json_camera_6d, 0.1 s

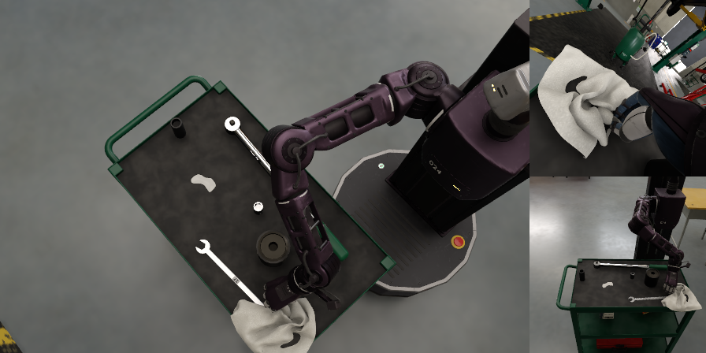R 39 296 1261, 1 31 95, -89 43 -13, 0, tips 13 38 102, 18 50 105, 4 48 105, -10 46 102, -24 47 92. Camera 1303, -1 -30 -95
{"arm": {"position": [0.039, 0.296, 1.261], "rotation": [0.448, 0.851, -0.275, -0.894, 0.428, -0.132], "gripper": 0.000, "thumb": [0.013, 0.038, 0.102], "index": [0.018, 0.050, 0.105], "middle": [0.004, 0.048, 0.105], "ring": [-0.010, 0.046, 0.102], "little": [-0.024, 0.047, 0.092]}}

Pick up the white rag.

{"arm": {"position": [0.039, 0.295, 1.260], "rotation": [0.449, 0.850, -0.274, -0.893, 0.430, -0.130], "gripper": 0.000, "thumb": [0.015, 0.054, 0.095], "index": [0.017, 0.037, 0.101], "middle": [0.004, 0.045, 0.103], "ring": [-0.010, 0.045, 0.102], "little": [-0.023, 0.047, 0.092]}}
